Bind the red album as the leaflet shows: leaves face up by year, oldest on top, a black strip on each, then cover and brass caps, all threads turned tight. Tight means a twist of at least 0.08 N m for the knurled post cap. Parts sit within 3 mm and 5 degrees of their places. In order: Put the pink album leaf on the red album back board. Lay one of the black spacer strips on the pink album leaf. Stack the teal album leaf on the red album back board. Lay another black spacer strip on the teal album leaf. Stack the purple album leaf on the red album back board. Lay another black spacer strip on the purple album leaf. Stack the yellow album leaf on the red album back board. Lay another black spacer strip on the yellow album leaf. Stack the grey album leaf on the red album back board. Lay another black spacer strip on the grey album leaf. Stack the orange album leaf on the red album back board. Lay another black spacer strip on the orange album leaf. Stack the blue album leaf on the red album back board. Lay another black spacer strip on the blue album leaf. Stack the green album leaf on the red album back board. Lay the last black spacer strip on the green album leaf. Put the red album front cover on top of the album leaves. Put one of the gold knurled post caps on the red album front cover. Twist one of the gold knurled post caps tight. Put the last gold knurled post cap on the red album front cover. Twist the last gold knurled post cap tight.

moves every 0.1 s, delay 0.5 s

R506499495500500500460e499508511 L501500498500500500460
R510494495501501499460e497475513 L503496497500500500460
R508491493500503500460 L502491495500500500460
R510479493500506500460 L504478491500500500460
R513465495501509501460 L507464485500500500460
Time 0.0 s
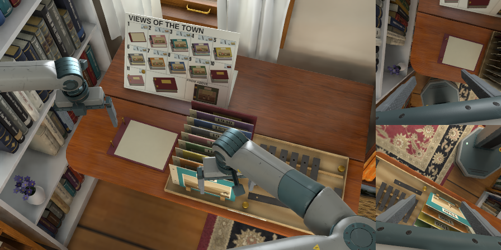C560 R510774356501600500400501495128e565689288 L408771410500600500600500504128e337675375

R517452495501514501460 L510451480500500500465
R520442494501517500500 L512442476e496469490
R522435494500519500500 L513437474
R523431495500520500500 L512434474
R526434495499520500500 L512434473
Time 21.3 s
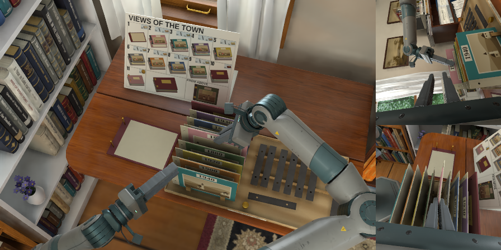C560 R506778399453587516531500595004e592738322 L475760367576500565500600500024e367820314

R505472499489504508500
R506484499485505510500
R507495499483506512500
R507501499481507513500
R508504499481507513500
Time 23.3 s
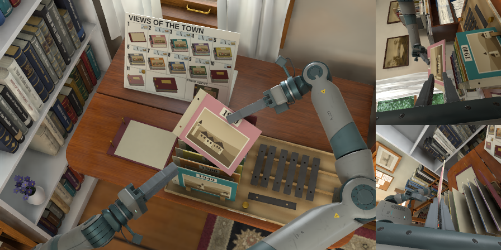C560 R513750398412542479528583549004e588733329 L475760367576500565500600500024e367820314

R509513503484506511500e499500503 L521500521
R507511503486505509500e499499502 L519501519
R505508502490503507500 L515500514
R504506502493502505500 L510501509
R503504501
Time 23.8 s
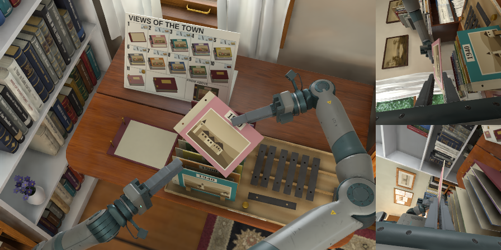C560 R516756399404517480513597520004e589736329 L479760371576500565500600500024e370819316

L503501502
hold
hold
hold
L504501501
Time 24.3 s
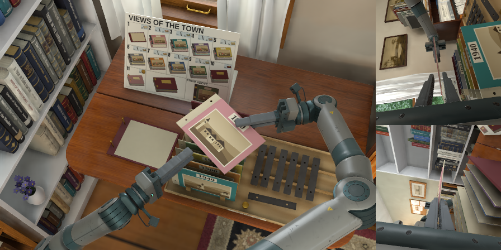C560 R519759400401501485501600502004e588737329 L486760378576500565500600500024e376816319

L507501503
L511501508
L515501512
L518501515
L519501515
L516501512
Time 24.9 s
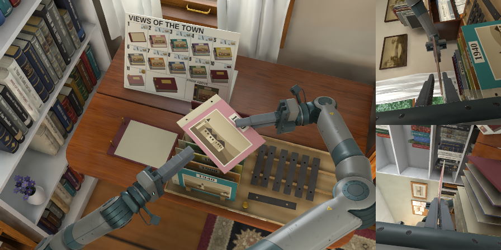C560 R519760400401500485500600500004e588737329 L487760379576500565500600500024e377815320

L512502509
hold
hold
hold
L501501500500500500476
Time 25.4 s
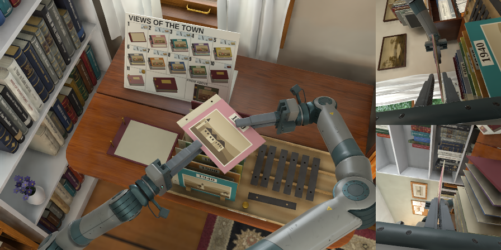C560 R519760400401500485500600500004e588737329 L493760384576500565500600500024e381813322

hold
hold
hold
hold
hold
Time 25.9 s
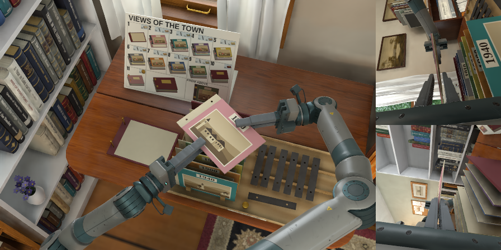C560 R519760400401500485500600500004e588737329 L495760386576500565500600500010e383812323

R502502500500500500522
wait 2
L502500499500500500500
R504501501
R507501502
R514502503 L500501500
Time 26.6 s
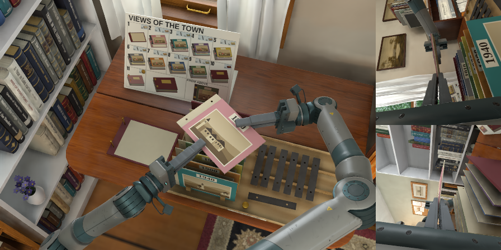C560 R519760400401500486500600500018e589737329 L495760386576500565500600500004e383812323

R523503504500500499500 L497502501500499500500
R531505503500501496500 L491503504500497500500
R536508501499502492500 L483504506500495500500
R538511498499503488500 L475505508500492500500e483513488
R537514494499503483500 L466506511501490500500e481516485
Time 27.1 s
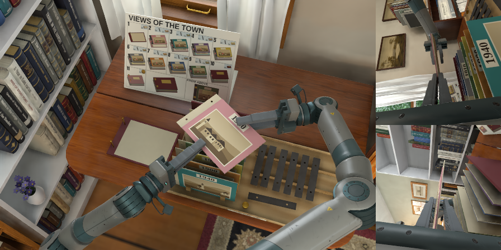C560 R520760400401500486500600500026e588737329 L495760386576500565500600500004e383812323

R535516491499504480500 L457508514500487500500
R533518490499505477500 L448509517501485500500
R532519489498506476500 L443510518500483500500
R532519489498506476500 L440510519501482499500
R532519489498506476500 L440511519500483499500
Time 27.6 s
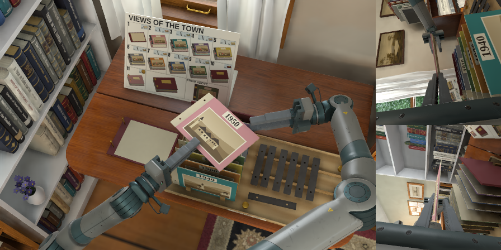C560 R533762400401510488510599499026e590738326 L488761388572501569500600499004e381815320

R534519489499506476500 L441513518500483500500
R535519488499505475500 L446517516500484500500
R535518488499505475500 L453523514501486500500
R535517488498505475500 L462531511501489500500
R535517487498506475500 L471538509500491500500
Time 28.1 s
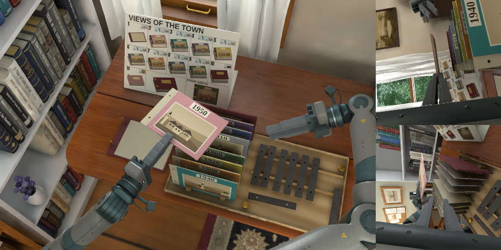C560 R545768395408539494539592495026e594748317 L468764395557500582500600500004e375821315

R535517487498505475500 L480545506500494500500e489523463
R535518487498505476500 L489551503500496500500e491524461
R533522488498505476500e502501492 L495555501e492523460
R529527490498505476500 L499555499
R524536492498505477500e503501489 L501550499
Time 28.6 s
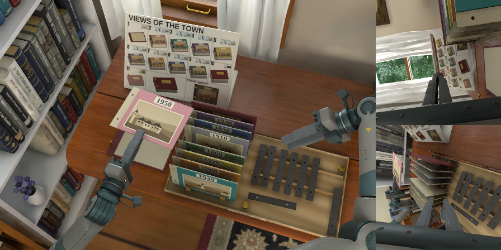C560 R558775390427568500568572488026e596756311 L446772403538500592500600500004e370828306

R519544495499505477500e503500489 L502544499
R514551497499505478500e503499489 L501536500
R510555499499505479500e502499493 L501527499
R508554500499504481500e502497495 L501519499
R506548500499503484500e501497499 L501512500
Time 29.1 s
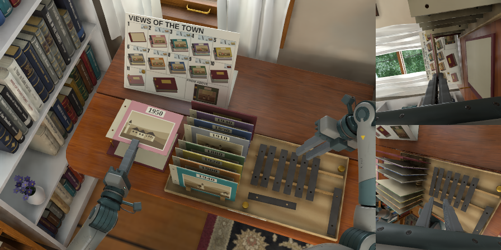C560 R571783384456590502587544479026e596760306 L440792405532500595500600500004e369837291

R505538500500503487500 L501507500
R504526500500502491500
R503516499
R502509500500501498500
R501504500500500499500
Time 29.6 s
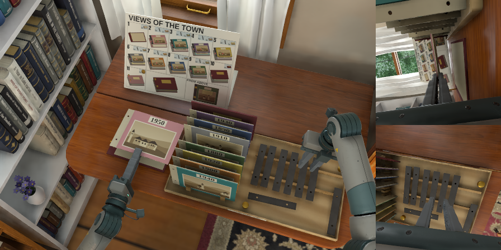C560 R577804383486599501595513472026e597761301 L440807405532500595500600500004e370841282

hold
hold
hold
R502504500
R501506500
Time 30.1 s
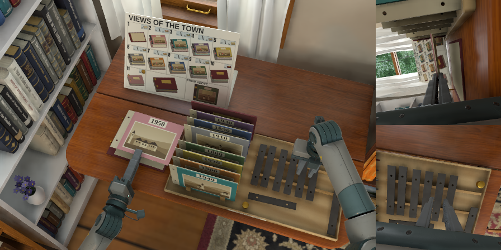C560 R578814383499600500595501469026e598761300 L440808405532500595500600500004e370842282

R501510500500501500500
R501513501
R501515501
R501515501
R500512500
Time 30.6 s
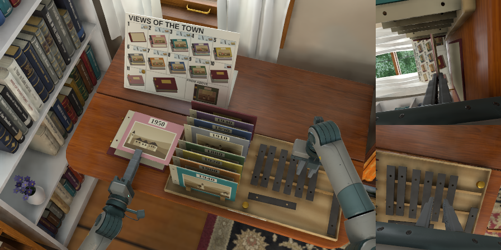C560 R578815383500600500595500469026e598761300 L440808405532500595500600500004e370842282

R500508500
R501505500
R501503500
hold
R501502500501500500473
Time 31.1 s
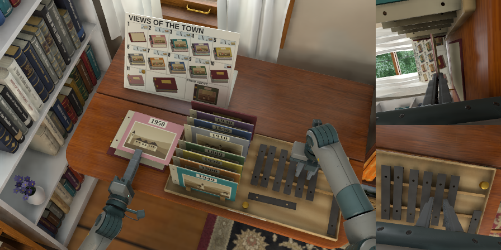C560 R578820383500600500595500468026e597762300 L440808405532500595500600500004e370842282

hold
hold
hold
hold
hold
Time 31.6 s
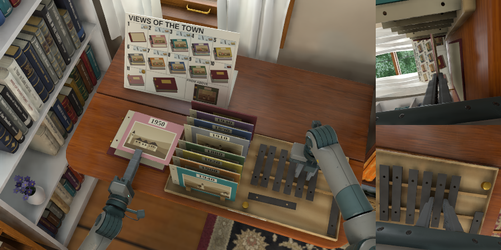C560 R578821383500600500595500468026e597762300 L440808405532500595500600500004e370842282

hold
hold
R501502501
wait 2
R501500500
R500496501
R495487501
R489478502
R480466504
R472457506
R465450506
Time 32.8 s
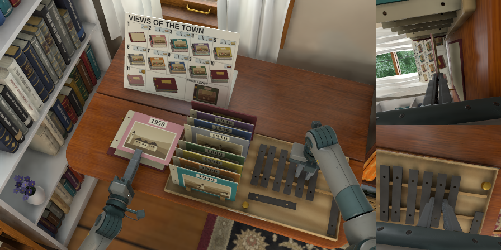C560 R578821383500600501595500468023e597762300 L440808405532500595500600500004e370842282

R461447507
R459446507499501501500
R458445508
R457447508
R454450508
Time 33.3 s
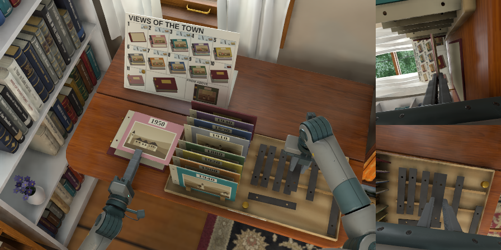C560 R570808385501600501595500468023e597759303 L440808405532500595500600500004e370842282

R450460508
R445470510e476447541
R440483511
R435493512500501501500
R432499512
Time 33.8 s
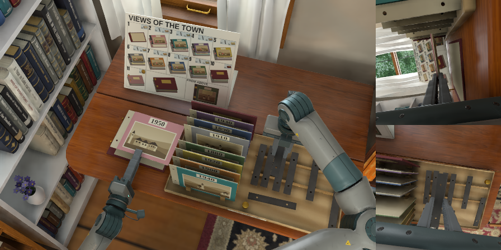C560 R552785389500600501595500467023e595746316 L440808405532500595500600500004e371842282

R430500513
R430501513e452456547
R430501513e447459547
R430502513
R430502513e436455542
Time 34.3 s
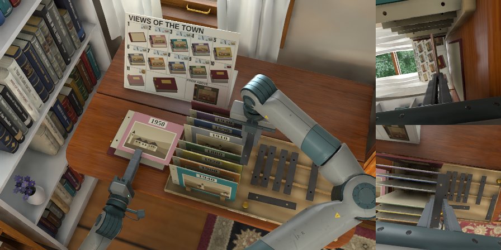C560 R524774395501600500594499467023e585724333 L440808405532500595500600500004e371841282

R430501513
R430501513501501501500
R431505513
R433510513e427481536
R436519512e428491535
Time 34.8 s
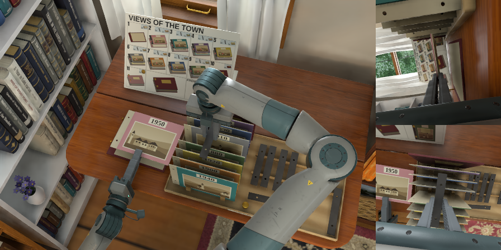C560 R494774401501600500594499466023e566709351 L440808405532500595500600500004e371842282

R438526512e429498533
R440533511e428504531
R441537511e428512530
R447536510e438527529
R464526508501501502500e456527522
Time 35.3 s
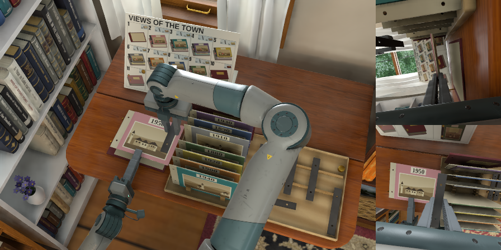C560 R465777407501600500594499465023e542700365 L440808405532500595500600500004e371842282

Re473518513
hold
hold
hold
hold
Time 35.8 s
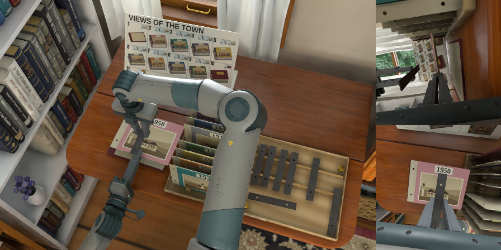C560 R443790411501600500594499466023e523704374 L440808405532500595500600500004e371842282

R503496499
R506488498
R510475497
R514463496500500499500e494481494
R517456495e496479493
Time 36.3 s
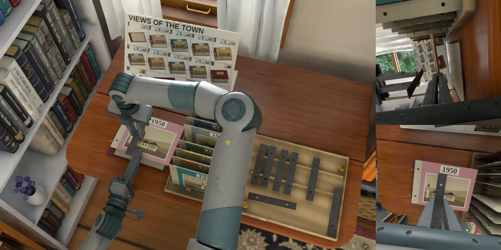C560 R440792412499600500594501465023e521709377 L440808405532500595500600500004e371842282

R517455494e496478492
R514464495e493481494
R510474496
R507486498
hold
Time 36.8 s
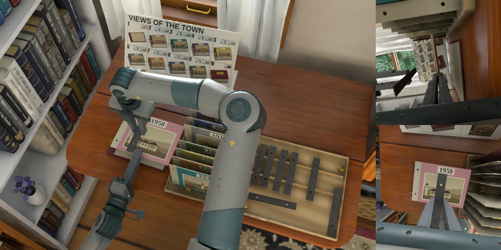C560 R443783411500600501594501465023e523705375 L440808405532500595500600500004e371842282

hold
hold
hold
hold
R501500499
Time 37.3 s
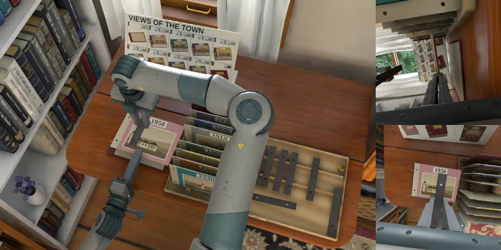C560 R447770410500600500594500465023e528700371 L440808405532500595500600500004e371842282

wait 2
R502500499
R503499500
R506498501
R509497502500501500500
R512495503
R516493503500502500500
R519490504e494488496
R523489505500502500500e496487495
R526487506500503500500e497485493
